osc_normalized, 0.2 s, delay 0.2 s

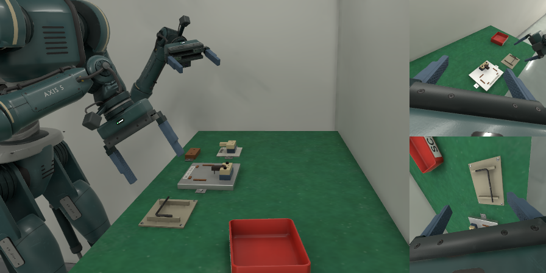R 404 -213 105, 50 0 -87, -87 1 -50, 110. L 422 184 279, 60 -70 -38, -79 -61 -11, 110. Base. Camera 654 -930 336, -19 95 -23, 98 19 -4

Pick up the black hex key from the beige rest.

[-0.002, 0.002, -0.037, -0.005, -0.003, 0.000, -0.31, 0.000, 0.000, 0.000, 0.000, 0.000, 0.000, -1.00, 0.000, 0.000, 0.000]
